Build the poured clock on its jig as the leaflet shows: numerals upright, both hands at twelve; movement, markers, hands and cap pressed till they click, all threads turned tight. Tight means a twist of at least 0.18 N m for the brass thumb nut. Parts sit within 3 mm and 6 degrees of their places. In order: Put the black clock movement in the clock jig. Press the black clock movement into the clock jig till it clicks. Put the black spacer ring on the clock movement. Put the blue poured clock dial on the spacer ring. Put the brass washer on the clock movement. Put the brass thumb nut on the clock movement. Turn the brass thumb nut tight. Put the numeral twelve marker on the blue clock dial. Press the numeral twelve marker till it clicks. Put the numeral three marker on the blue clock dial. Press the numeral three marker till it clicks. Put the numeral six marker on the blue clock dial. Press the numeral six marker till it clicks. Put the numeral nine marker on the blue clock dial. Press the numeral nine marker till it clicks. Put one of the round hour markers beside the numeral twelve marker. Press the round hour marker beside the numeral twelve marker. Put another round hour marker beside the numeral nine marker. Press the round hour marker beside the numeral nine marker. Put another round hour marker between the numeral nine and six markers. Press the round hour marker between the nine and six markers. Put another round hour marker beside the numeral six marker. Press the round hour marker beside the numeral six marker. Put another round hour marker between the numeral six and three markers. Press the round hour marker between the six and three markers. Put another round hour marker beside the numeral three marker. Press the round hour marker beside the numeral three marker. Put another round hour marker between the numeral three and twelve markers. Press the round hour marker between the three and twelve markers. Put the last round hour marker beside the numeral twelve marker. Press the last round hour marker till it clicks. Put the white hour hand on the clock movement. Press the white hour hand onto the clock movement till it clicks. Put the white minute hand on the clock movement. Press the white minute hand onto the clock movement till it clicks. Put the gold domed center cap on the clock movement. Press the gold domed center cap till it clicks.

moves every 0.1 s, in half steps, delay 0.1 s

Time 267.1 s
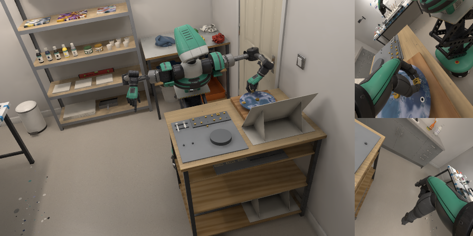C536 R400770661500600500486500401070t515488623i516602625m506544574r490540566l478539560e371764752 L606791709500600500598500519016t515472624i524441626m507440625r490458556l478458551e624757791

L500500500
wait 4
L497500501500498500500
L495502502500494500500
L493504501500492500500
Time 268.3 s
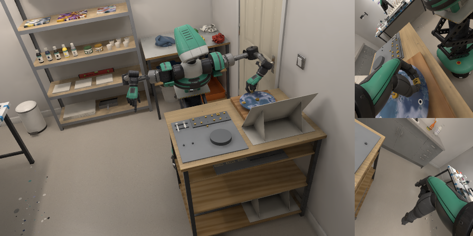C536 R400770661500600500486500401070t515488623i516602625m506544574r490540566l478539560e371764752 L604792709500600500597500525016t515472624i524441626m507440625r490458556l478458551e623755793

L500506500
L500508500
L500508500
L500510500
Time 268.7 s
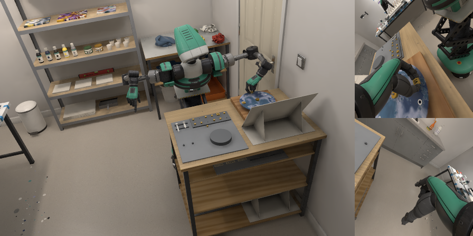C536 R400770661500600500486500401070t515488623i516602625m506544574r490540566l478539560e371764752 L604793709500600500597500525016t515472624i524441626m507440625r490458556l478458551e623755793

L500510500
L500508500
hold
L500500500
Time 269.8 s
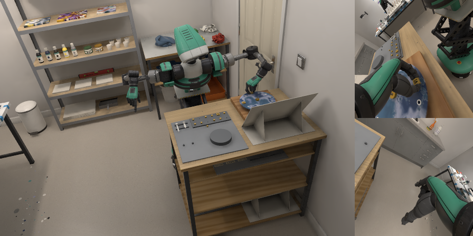C536 R400770661500600500486500401070t515488623i516602625m506544574r490540566l478539560e371764752 L604795709500600500597500525016t515472624i524441626m506440625r490457556l478458551e623755794

L500500500500504500500
hold
hold
L500502500500502500500t501493499i500503499m500502499
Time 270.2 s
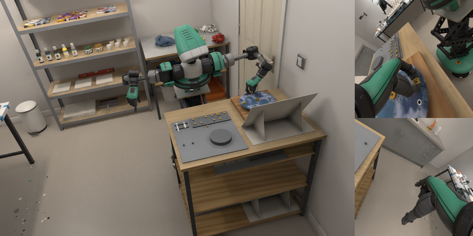C536 R400770661500600500486500401070t515488623i516602625m506544574r490540566l478539560e371764752 L604795709500600500597500523016t515472624i524441626m506440625r490457556l478458551e623756793

Lt500501500i500499500m500499500
hold
Lt500501500i500498500m500498500
Lt500502500i500498500m500498500
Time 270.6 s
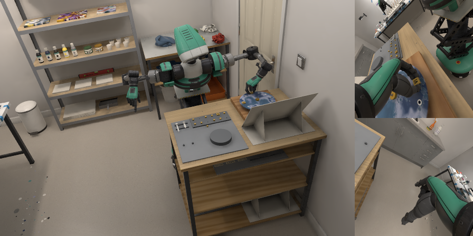C536 R400770661500600500486500401070t515488623i516602625m506544574r490540566l478539560e371764752 L604795709500600500597500523020t515474625i524439626m506439626r490457556l478458551e623756793

Lt500503500i500496500m500497500
Lt500504500i500491500m500494500r500500503l500501501
Lt500502500i499491499r500501504l501502505
Li499493499r500504505l500501504
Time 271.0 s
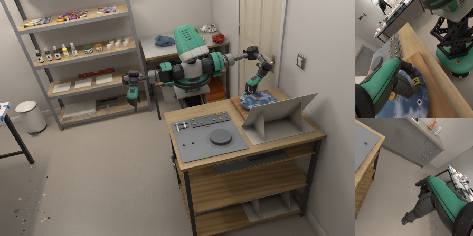C536 R400770661500600500486500401070t515488623i516602625m506544574r490540566l478539560e371764752 L604795709500600500597500523028t515477625i524433626m506434625r490457558l478459551e623756793

Lt500499500i500499500r500502505l501501506
L500492500i500502500r500500504
L500480500t500498500i501500500r500500504l501501504
L496478498t500493499i500501500m500502499r500500502l500500501
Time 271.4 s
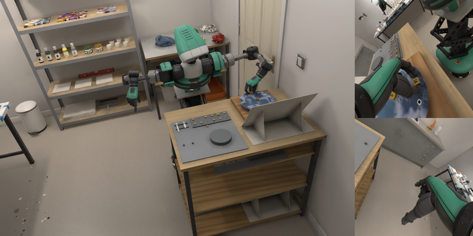C536 R400770661500600500486500401070t515488623i516602625m506544574r490540566l478539560e371764752 L604794709500600500597500523030t515476625i523431625m506432625r490459564l479461558e623756793

L491486496t501488498i500502500m500504499r500500498l500500498
L482494491500498500500t500499500i500502500m500499500r500500501l500500501
L476500486500494500500t500504501
L477504487
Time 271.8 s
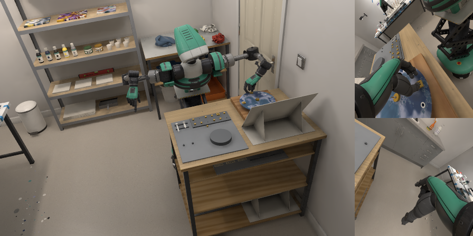C536 R400770661500600500486500401070t515488623i516602625m506544574r490540566l478539560e371764752 L601791708500600500597500524022t515470624i524432625m506434625r490460565l479461559e624756792

L490506493
L498508499t500501500
L500510500
L500510500
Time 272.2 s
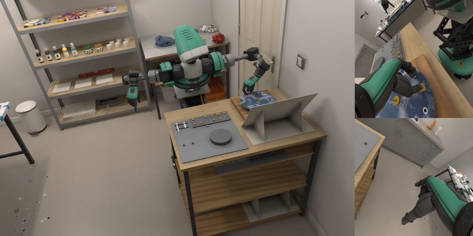C536 R400769661500600500486500401070t515488623i516602625m506544574r490540566l478539560e371764752 L599792707500600500597500525026t515474624i524432625m506432625r490460566l479461560e624757791

L500514500
L500518500t499501500
L502520501
L502520501
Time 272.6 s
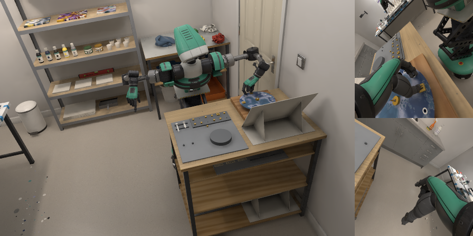C536 R399770662500600500486500401070t515488623i516602625m506544574r490540566l478539560e371764752 L599793707501600500597499525027t516474624i524432625m506432625r490460566l479461560e624757791

hold
hold
hold
L502516496
L502504496
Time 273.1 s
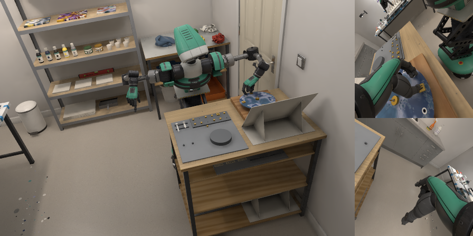C536 R399770662500600500486500401070t515488623i516602625m506544574r490540566l478539560e371764752 L599793707502600500597498526027t515474624i524432625m506432625r490460566l479461560e624757791

L499492497t499501501
L487486490
L468482478t499502501i500499500m500499500
L438488462499502502500t500501500
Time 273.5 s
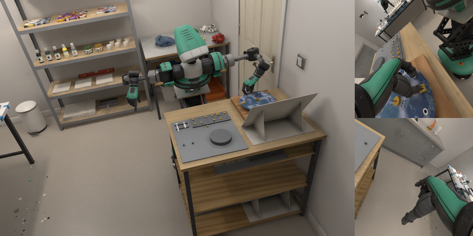C536 R400770661500600500486500401070t515488623i516602625m506544574r490540566l478539560e371764752 L598792706501600501597499525028t515475625i524432625m506432625r490460566l479461560e624758790

L418496448500504500500
L407500439500504500500t501499499
L404500437500504500500
L403498439e488540399
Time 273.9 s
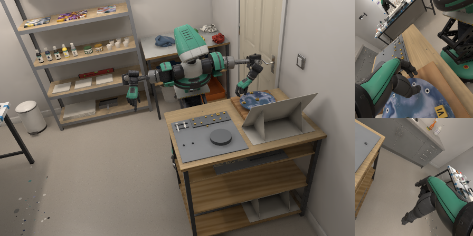C536 R400769662500600500486500401070t515488623i516602625m506544574r490540566l478539560e371764752 L583790696500600501597500523029t515476625i524431625m506431625r490460566l479461560e626767775

L403500439497502501500e479530399
L403500439497504501500e472526400
L403500439e464522399
L404502437498504499500e456514402
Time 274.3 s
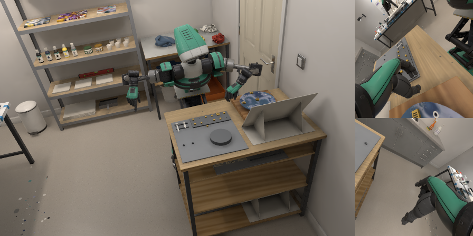C536 R400769662500600500486500401070t515488623i516602625m506544574r490540566l478539560e371764752 L562790684500600500598500521029t515475624i524431625m506431625r490460566l479461560e621774753

L405508440
L416528447498502499500
L432550457499502502500
L462554473
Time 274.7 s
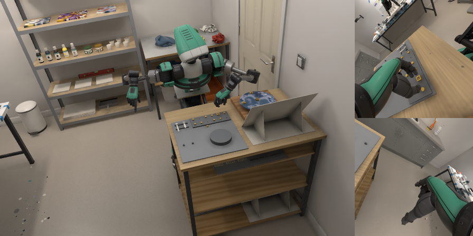C536 R399770661500600500486500401070t515488623i516602625m506544574r490540566l478539560e371764752 L542792672501600501598499519029t515475624i524431625m506431625r490460566l479461560e611777734

L487548490
L500532500
L502514501498500499500
hold
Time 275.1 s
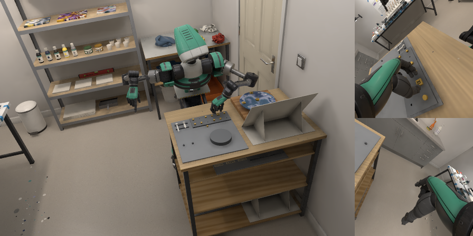C536 R400770661500600500486500401070t515488623i516602625m506544574r490540566l478539560e371764752 L537802668500600500598500518029t515475624i524431625m506431625r490460566l479461560e608782732

L500500500
hold
hold
hold
L500502500
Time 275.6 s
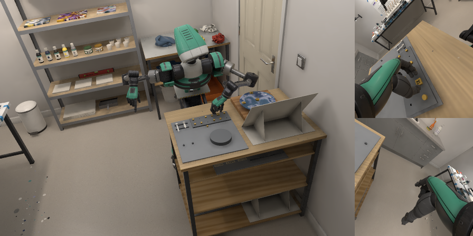C536 R400770661500600500486500401070t515488623i516602625m506544574r490540566l478539560e371764752 L537802668500600500598500518029t515475624i524431625m506431625r490460566l479461560e608782732

L500506500500498500500
L502510501
L502510501500498500500
L500510500
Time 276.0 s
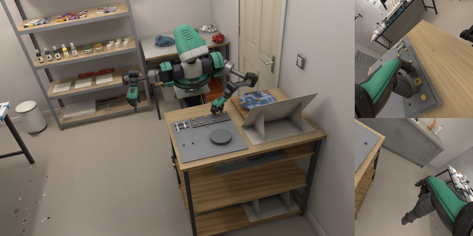C536 R400770661500600500486500401070t515488623i516602625m506544574r490540566l478539560e371764752 L537804668500600500598500519029t515475624i524431625m506431625r490460566l479461560e608782733

L500510500500498500500
L500510500
L502508501
L502508501
